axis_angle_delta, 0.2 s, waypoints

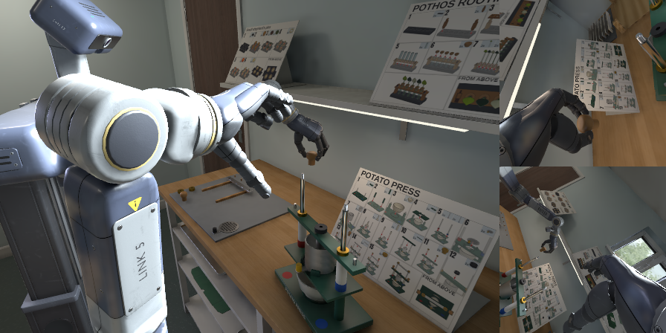R 321 -360 539, 67 23 -71, 36 73 58, 96, tips 15 -12 123, 21 106 124, 4 106 125, -13 107 122, -28 104 102. L 629 107 336, 26 24 -94, -70 71 -1, 27, tips 15 -26 124, 24 -68 125, 7 -68 125, -10 -43 56, -22 -42 51. Base. Camera 192 -739 675, 25 90 -37, 96 -28 -6

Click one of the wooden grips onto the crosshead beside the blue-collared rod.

right position: 0.0 0.0 0.0
left position: -0.5 -5.2 0.1; rotation: -0.51 -0.57 -0.64 1.0; gripper: 1.2; thumb: 0.1 -1.1 -0.2; index: -0.1 0.7 -0.2; middle: 0.0 0.4 -0.1; ring: 0.0 0.1 0.0; little: 0.0 0.0 0.0
base: 0.0 0.0 0.0
